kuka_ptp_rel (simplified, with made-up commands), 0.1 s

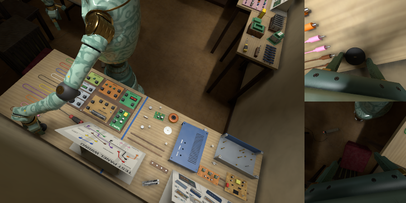R joints 56 62 -75 110 95 -93 75, 394 -313 130, 0 1 -100, 0 100 1, 110. L joints 51 43 -64 47 89 -72 44, 507 466 13, 7 3 -100, -38 92 0, 70. Torso joints 398. Base. Camera -17 867 1034, -17 -42 -89, -98 19 10

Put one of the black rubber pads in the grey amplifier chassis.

L: PTP_REL {A1 0.01, A2 -0.01, A3 -0.04, A4 0.08, A5 -0.03, A6 -0.06, A7 0.14}
L: GRIP(55.0)
